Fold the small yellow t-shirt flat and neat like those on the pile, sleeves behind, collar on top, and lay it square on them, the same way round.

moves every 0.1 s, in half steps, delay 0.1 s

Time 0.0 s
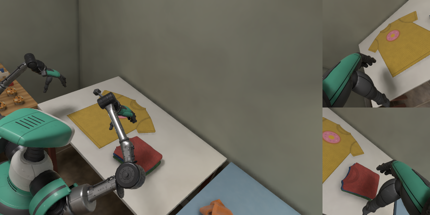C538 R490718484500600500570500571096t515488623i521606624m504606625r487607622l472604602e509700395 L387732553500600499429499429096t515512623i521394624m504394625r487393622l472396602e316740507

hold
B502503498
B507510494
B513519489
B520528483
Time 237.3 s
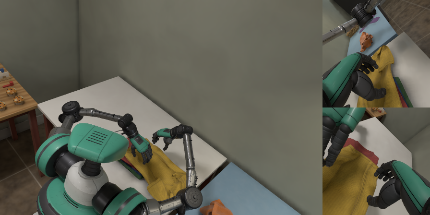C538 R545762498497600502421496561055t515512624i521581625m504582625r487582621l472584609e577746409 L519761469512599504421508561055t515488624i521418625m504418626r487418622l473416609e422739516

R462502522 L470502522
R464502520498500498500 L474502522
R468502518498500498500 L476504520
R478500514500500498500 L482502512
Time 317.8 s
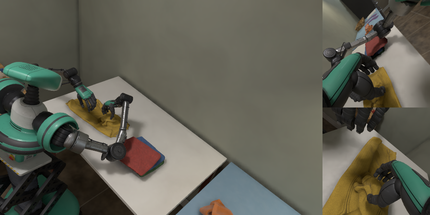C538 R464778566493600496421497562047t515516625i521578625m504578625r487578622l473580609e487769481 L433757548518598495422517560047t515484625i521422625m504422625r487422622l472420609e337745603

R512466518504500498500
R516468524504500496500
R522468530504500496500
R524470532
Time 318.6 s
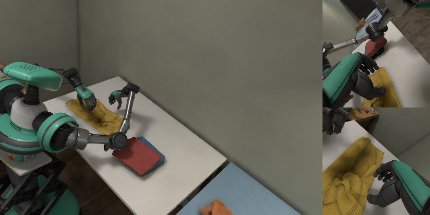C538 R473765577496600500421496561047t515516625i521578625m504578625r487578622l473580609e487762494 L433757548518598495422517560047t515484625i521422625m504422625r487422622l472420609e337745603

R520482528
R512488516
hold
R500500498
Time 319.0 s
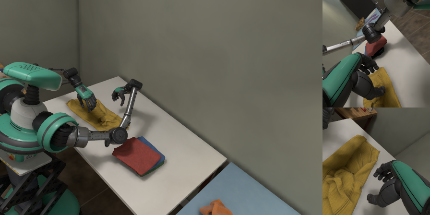C538 R477762582497600501421497561047t515516625i521578625m504578625r487578622l473580609e486758500 L433757548518598495422517560047t515484625i521422625m504422625r487422622l472420609e337745603

hold
Rt500504500i500497500m500497500r500497500l500498500 Lt500497500i500502501m500503500r500503500l500503500
R506502494502500500500t500506500i500495500m500495500r500495500l500496500 L510502498t500494500i500504501m500505500r500505500l500505500
R512504490m500495500r500495500 L520506494502500502500i500505500m500505500r500505500
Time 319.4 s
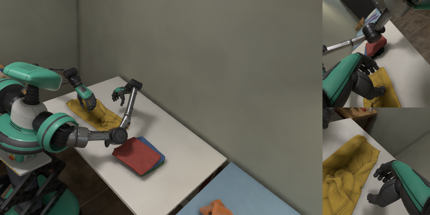C538 R477762582497600502421497561044t515518625i521577625m504576625r487576622l473579609e486758500 L433757548518598495422517560044t515483625i521423626m504424625r487424622l472422609e337745603

R518508486t500505499m500499500l500496500 L528508490502500504500t500496499i500502499m500501500
R518508484t501514497i499493499m500496499 L530510490504500504500t501486497i500508498m500504499l500501500
R520510484500500502500t499500500i500499500m500499500 L532514490504500504500t500496499i500502500m500501500
R520512482t499496501 L534514490504500504500t500491498i500506499m500503499
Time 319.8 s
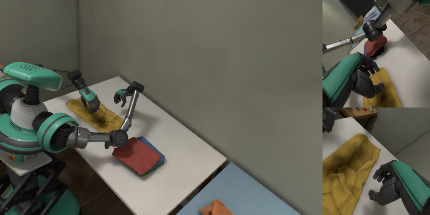C538 R480764579497600502421496561027t516528623i521570625m504571625r487573622l473575609e487759497 L439759546515599497422514561027t516472623i521430624m504428625r488427622l472425609e343744602

R522516482 L536518488504500504500t499507502i500498501m500499501
R522516482502500500500t500497500 L538518488504500506500
R522518480502500502500 L540522488504500506500e540490488
R522520480 L540524488504500504500t500503500
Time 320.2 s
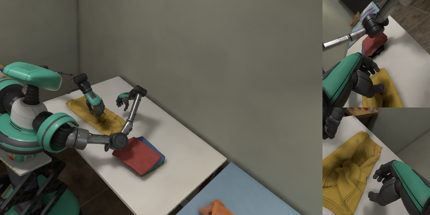C538 R485768575496600503421495561035t515522624i521572625m504572625r487573622l473575609e488760493 L447763544511599500421509561033t515476625i521429625m504428626r487427622l472425609e352744599

R522522482 L540526490504500504500
R520524484500500502500 L540526490504500506500
R518526484 L540528490504500506500
R518526484 L540530490504500506500
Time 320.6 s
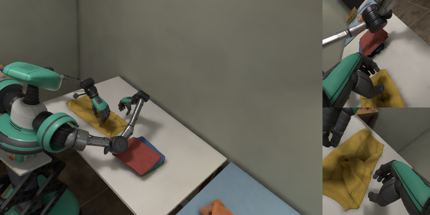C538 R489773571494600503421493561035t515521624i521572625m504572625r487573622l473575609e488762488 L455769542507600503421503561035t515478624i521429625m504428626r487427622l472425609e361743596

R516528484 L538530490504500504500
R516530486 L538532490504500504500
R516534486 L538534492504500504500
R514534488 L538534494504500502500
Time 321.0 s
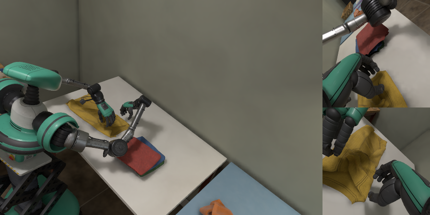C538 R493779568494600504421493561035t515521624i521572625m504572625r487573622l473575609e488765484 L463776540503600506421498562035t515478624i521429625m504428626r487427622l472425609e369743591

R512534490 L536536494504500502500e530502478
R510532492 L532536494504500502500e528492480
R506532494 L524536494502500504500e522486484
R504530494 L518536494502500502500e518494486
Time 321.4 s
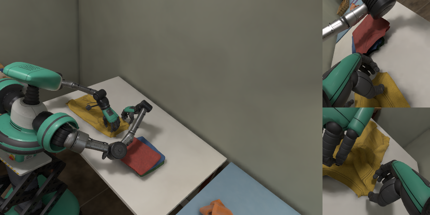C538 R496787566494600504421493561035t515521624i521572625m504572625r487573622l473575609e488767481 L471784538500600509421494562035t515478624i521429625m504428626r487427622l472425609e376744586

R502528496 L512534496
R500524498502500500500 L504534496502500500500
R500522498 L502534498
R500518500 L502530498
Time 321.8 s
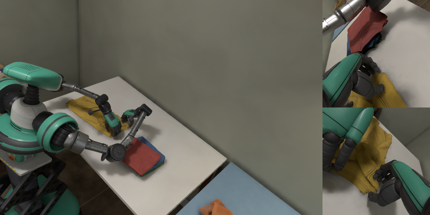C538 R496793565494600504421493561035t515521624i521572625m504572625r487573622l473575609e487769479 L473792538499599510421493561035t515478624i521429625m504428626r487427622l472425609e378744583

R500512500 L500518498
hold
hold
Rm500501500
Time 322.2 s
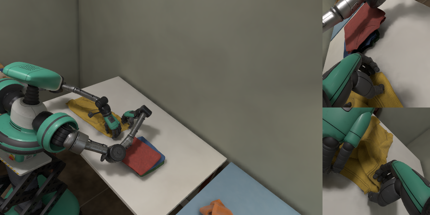C538 R496794565494600505421493561035t515521624i521572625m504571625r487573622l473575609e487770479 L473795537499599510421493561035t515478624i521429625m504428626r487427622l472425609e379746583

Rt500503500i500498500m500498500r500497500l500498500 Lt500497500i500503500m500504500r500503500l500503500
R500502500498500498500t500505500i500495500m500496500r500495500l500496500 L500500500498500498500t500495500i500505500m500506500r500505500l500505500
R500502500496500494500m500496500r500495500l500496500 L498500502496500496500i500505500m500506500r500505500l500505500
R498502500494500494500t500504500i500495500m500496500r500495500l500496500 L498500502494500494500t500496500i500505500m500506500r500505500l500505500
R498502500494500494500t500504500i500495500m500496500r500495500l500495500 L500500502496500494500t500496500i500505500m500506500r500505500l500505500
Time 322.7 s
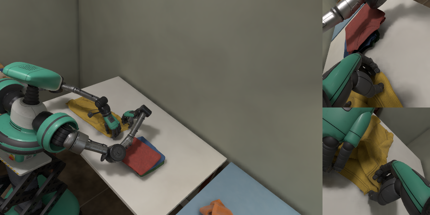C538 R496794565496600504421495561028t515526624i521569625m504568625r487568622l473571609e487770479 L473795537501600509421495562026t515474624i521433625m504433626r488432622l472430609e378747583

R500504500i500495500m500496500r500495500l500495500 L500502500t500496500i500505500m500506500r500505500l500505500
Rt500504500i500495500m500496501r500495500l500495500 Lt500496500i500505500m500506499r500505500l500505500
Rt500504500i500495500m500496501r500495500l500495500 Lt500495500i500505500m500506499r500505500l500505500
Rt500504500i500494500m500496500r500495500l500494500 Lt500495500i500506500m500506500r500505500l500505500
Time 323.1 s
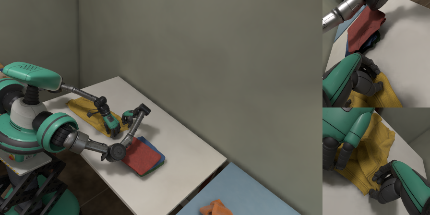C538 R496794565498600501421498561019t515529624i521564626m504563625r487562622l473565609e487769479 L473795537503600507421498562016t515471624i521439626m504440626r488438622l472436609e376748584

Rt500504500i500494500m500495500r500495500l500494500 Lt500495500i500506500m500505500r500505500l500505500
Rt500504500i500493499m500495500r500495500l500494500 Lt501494500i500506500m500505500r500505500l500505500
Rt500505500i499493499m500496500r500495500l500494500 Lt501494500i500507500m500506500r500505500l500505500
Rt500505500i499493499m500495500r500495500l500494500 Lt501493500i500507499m500506500r500505500l500505500
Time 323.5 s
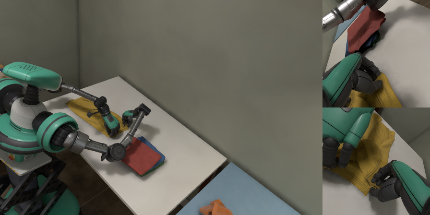C538 R496794565498600501421498561009t515533625i522558626m504558625r487555622l472558610e487769479 L473795537503600507421498562005t514466625i521445626m504447626r487445622l472443609e376748584

Rt500506500i500494500r500495500l500494500 Lt500492499i500507498m500505499r500505500l500505500
Rt499507499i500494499m500496500r500495500l500495500 Lt500491499r500505500l500505500
Rt499508499i500492498m500495500 Lt501488496i499507497m501504498
Rt499504499i500496499m500495500 Lt503472488i498515494m501508496
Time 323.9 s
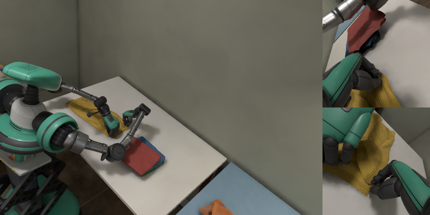C538 R496794565498600501421498561003t516536626i521553626m504554626r487549622l472550610e487769479 L473795537503600507421498562000t515463626i522449626m503451626r487451622l472449609e376748584

R502504500t500507498m500499499 L502500500t505459478i497523489m502513493
R502500500t501523492i498488495m500495497 L502494500t506456474i497526487m502514492
R500494500t503537483i497480491m501491495 L500488500t506457475m502512493
R498484500t506546474i497474487m501487493 L498482502
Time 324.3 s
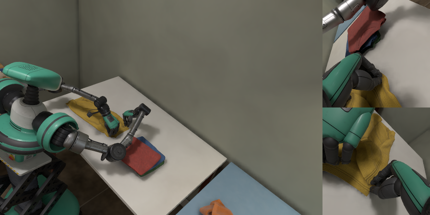C538 R496794565499600501421498561001t515537626i521552626m504553626r487547622l472549610e487769480 L473795537503600507421498562000t515460625i522449626m503453625r487453622l472451609e377748584

R496478502e506488500 L496478502
R496478502502500502500i496474487 L496476502500500502500
R496478502 L496478502e500476502
R498478502 L498478502e500470502
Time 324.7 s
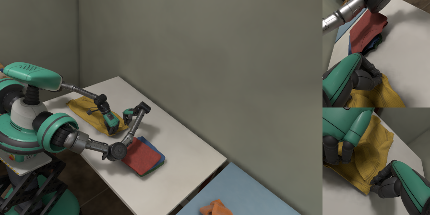C538 R495790566498600501421498561000t516538625i522552626m503552625r487547622l472549610e488767480 L472791538502600507421498562000t515460625i521449626m505453626r487453622l472451609e376746585

R498478502 L498478502e500472502
R496482502 L496480502e502476502
R498486502 L498486502502500502500
hold
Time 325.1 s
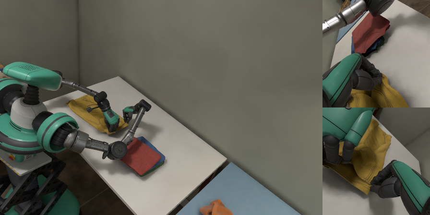C538 R495786566498600502421497561000t516538625i522553626m503552625r487547622l472549610e488766481 L472786538502600507421497562000t515460625i521449626m505453626r487453622l472451609e376740586

L500500498500500500500
hold
hold
hold
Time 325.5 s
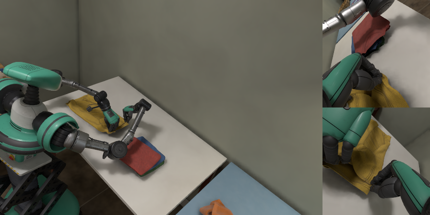C538 R495785566498600502421497561000t516538625i522553626m503552625r487547622l472549610e489765481 L472786538502600508421496562000t515460625i521449626m505453626r487453622l472451609e376739585

hold
R492486502 L492484502
R486472506 L484470502
R482462510 L480460502498500498500
R480460514 L476460504498500498500
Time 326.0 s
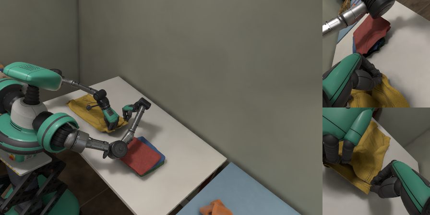C538 R494783567498600502421497561000t516538625i522553626m503552625r487547622l472549610e489765482 L470783539502600508421496562000t515460625i521449626m505453626r487453622l472451609e375738587

R478458516 L474458508498500498500
R476456516500502500500 L470456508
R472456518 L468452510498502498500
R468456520 L466454512
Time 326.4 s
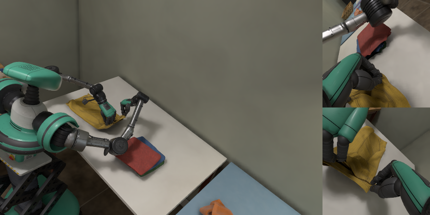C538 R489774570498600502421497562000t516538625i522553626m503552625r487547622l472549610e489762486 L465774540503600506421499562000t515460625i521449626m505453626r487453622l472451609e370735590

R464454524 L462454516498500498500e464480520
R462454528 L458454520498500498500e460480520
R460454530 L454454524498500498500e456486520
R456454532 L450454528498500496500e450490520
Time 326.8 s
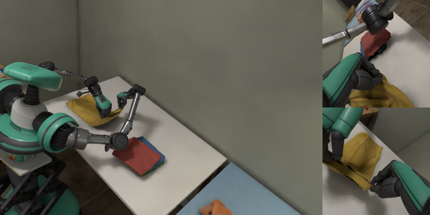C538 R482764575498600502421497562000t516538625i522553626m503552625r487547622l472549610e488759493 L457764544505600505422501562000t515460625i521449626m505453626r487453622l472451609e363732595

R452458534500500498500 L448458530496500496500e444496523
R450462538 L446462534496500498500
R448470540498500498500 L444470537496500498500
R446474540 L444474539496500496500
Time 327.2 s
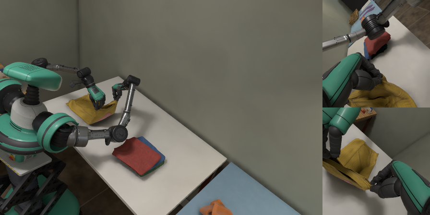C538 R472755583498600501421498562000t516538625i522553626m503552625r487547622l472549610e485755503 L446755551508600503422505562000t515460625i521449626m505453626r487453622l472451609e351731599

R444478543 L444480539496500494500
R440480545 L442484541496500494500
R440486545500500498500 L442488543494500494500e430514507
R442490545 L444490545494500494500e430512503
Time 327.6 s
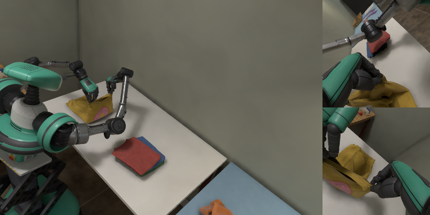C538 R460750592499600500421499562000t516538625i522553626m503552625r487547622l472549610e480751513 L435750559513599500422510561000t515460625i521449626m505453626r487453622l472451609e337734603

R444498543500500496500 L444498543496500494500
R444506541498500496500 L444506541496502494500
R446510538498500496500 L446512538494502494500
R450514538498500494500e470484528 L448514538494500496500
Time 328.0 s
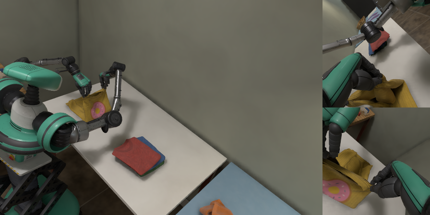C538 R448750602501600499421502562000t516538625i522553626m503552625r487547622l472549610e473747521 L423750569518598496423517561000t515460625i521449626m505453626r487453622l472451609e321738603

R452518536498500494500e478478522 L450518536496500496500
R454520532498502496500e480478520 L454520534496500494500
R458522530498502496500 L456524532496500494500
R462520530498500496500 L458522530496500496500
